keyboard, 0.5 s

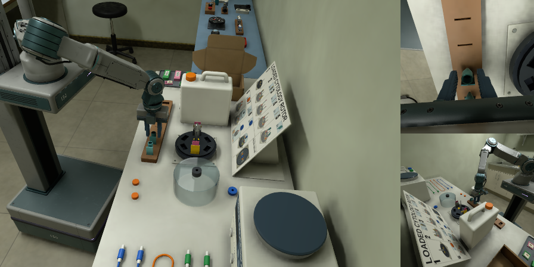R -136 798 926, -1 100 -3, 100 1 -9, 33. Base. Camera 857, 4 65 76, 100 -6 0

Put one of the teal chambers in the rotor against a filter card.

> x20
